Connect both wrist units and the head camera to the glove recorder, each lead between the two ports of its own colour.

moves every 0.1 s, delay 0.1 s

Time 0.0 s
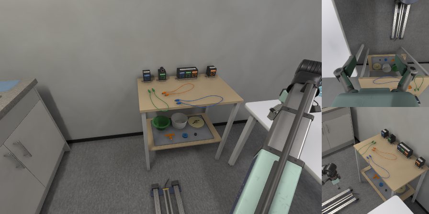C538 R639614379500600500401500483096e625568361

hold
B503500500
B512500500
B524500500
B537500500
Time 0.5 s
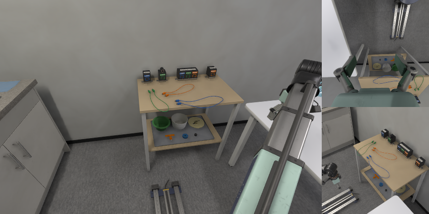C538 R639614379500600500401500483096e625568360

B547500500
B556500500
B562500500
B567500500
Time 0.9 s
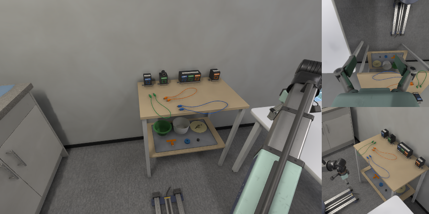C538 R639614379500600500402500483096e626568358

B569500500
B568500501
B565499501
B560499500
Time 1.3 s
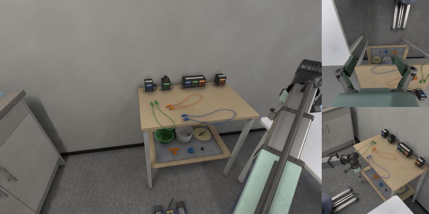C538 R639614379500600500402500483096e626568357

B553500500
B543501500
B532500500
B520499500
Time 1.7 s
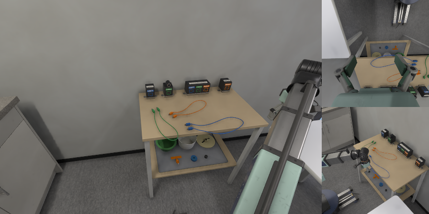C538 R639614378500600500401500483096e625568359

B509500500
hold
hold
hold
